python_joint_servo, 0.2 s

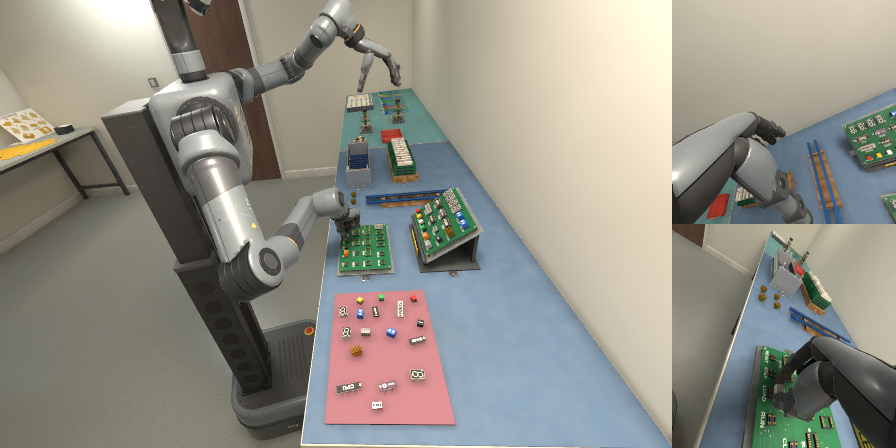R joints 7 52 -61 127 15 -47 24, 366 -55 902, 0 2 -100, 63 77 1, 1, tips 16 34 123, 24 57 125, 6 45 63, -14 43 56. L joints 74 60 -45 123 66 -98 71, 552 95 1322, 0 0 -100, -100 0 0, 96, tips 17 13 122, 29 -106 123, 6 -107 125, -18 -107 121. Torso joints 803. Base. Camera 221 -877 1509, 11 82 -56, 97 -22 -12
right.servo_j([0.120, 0.906, -1.063, 2.219, 0.264, -0.813, 0.415])
right.gripper.move(0.001)
right.move_thumb(0.016, 0.034, 0.123)
right.move_index(0.024, 0.057, 0.125)
right.move_middle(0.006, 0.045, 0.063)
right.move_ring(-0.014, 0.043, 0.056)
left.servo_j([1.289, 1.047, -0.790, 2.143, 1.143, -1.710, 1.243])
left.gripper.move(0.096)
left.move_thumb(0.017, 0.013, 0.122)
left.move_index(0.029, -0.106, 0.123)
left.move_middle(0.006, -0.107, 0.125)
left.move_ring(-0.018, -0.107, 0.121)
torso.move(0.803)
base.move(0.000, 0.000, 0.000)

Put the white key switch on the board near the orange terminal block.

right.servo_j([0.120, 0.903, -1.067, 2.212, 0.257, -0.804, 0.408])
right.gripper.move(0.000)
right.move_thumb(0.017, 0.043, 0.120)
right.move_index(0.023, 0.049, 0.121)
right.move_ring(-0.013, 0.043, 0.056)
left.servo_j([1.288, 1.047, -0.790, 2.143, 1.144, -1.708, 1.242])
